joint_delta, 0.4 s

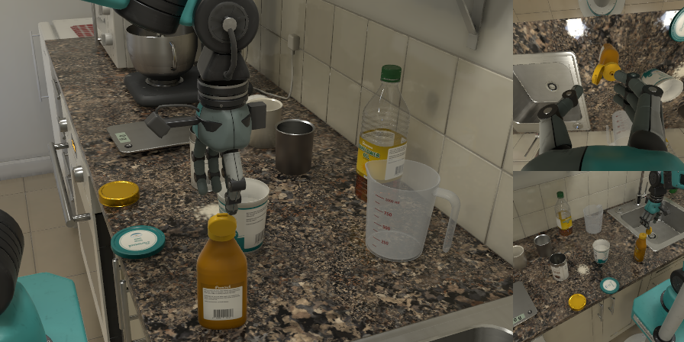R joints 10 -1 117 0 65 -100, 332 -54 233, 0 0 -100, 0 100 0, 42, tips 0 -29 121, 19 28 123, 0 28 123, -19 28 123. Camera 108 -703 611, 34 82 -45, 93 -37 2

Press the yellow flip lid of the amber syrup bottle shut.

R488510562501428511501t500500500i500500500m500500500r500500500
